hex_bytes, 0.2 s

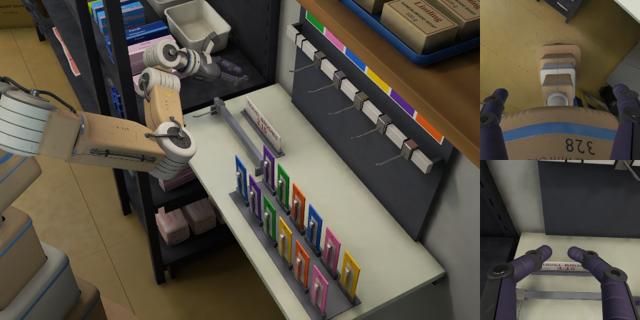R 9 910 1149, 76 52 39, 46 -1 -89, 19, tips 0 -18 146, 0 17 146. L -471 687 1048, 0 100 0, 89 0 -45, 126, tips 0 75 146, 0 -74 147. Base. Camera 1124, 1 73 68, 100 -1 0

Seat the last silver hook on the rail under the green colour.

62C6B083E8038257F8D9F800800800800800800800800800800800800000800800800800800800800800800
